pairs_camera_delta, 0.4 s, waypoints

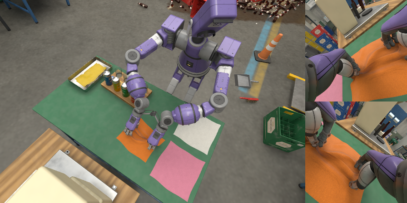R -125 191 1075, -7 53 85, -57 68 -47, 48, tips 15 15 124, 21 78 125, 4 78 125, -12 79 121. L -3 259 1021, -6 52 85, 56 -68 46, 2, tips 13 -46 124, 22 -56 127, 4 -71 124, -13 -59 122. Base. Camera 1035, 6 -53 -85

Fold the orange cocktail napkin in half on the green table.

R: position x=+0 y=+1 z=+2 grip=-19 thumb thumb_x=+0 thumb_y=+5 thumb_z=+0 index index_x=+0 index_y=-5 index_z=+0 middle middle_x=+0 middle_y=-4 middle_z=+0 ring ring_x=+0 ring_y=-4 ring_z=+0 | L: position x=+0 y=+0 z=+0 grip=-2 thumb thumb_x=+5 thumb_y=-21 thumb_z=-9 index index_x=-2 index_y=+17 index_z=-7 middle middle_x=+0 middle_y=-1 middle_z=+0 ring ring_x=+0 ring_y=+0 ring_z=+0
